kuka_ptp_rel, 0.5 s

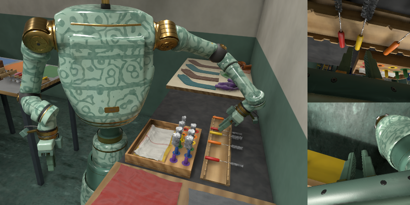R joints -19 20 -13 134 147 123 75, 247 -237 46, 13 -1 -99, -99 9 -13, 15. L joints -41 69 17 83 133 -105 66, 156 526 68, -32 -48 -82, 82 -58 2, 26. Torso joints 405. Base. Camera 987 -77 646, -86 26 -43, 27 96 5

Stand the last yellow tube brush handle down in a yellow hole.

R: PTP_REL {A1 0.03, A2 -0.01, A3 0.00, A4 -0.05, A5 0.01, A6 -0.01, A7 -0.01}
L: PTP_REL {A1 10.89, A2 -1.51, A3 -11.49, A4 -6.02, A5 -1.83, A6 0.42, A7 -0.90}
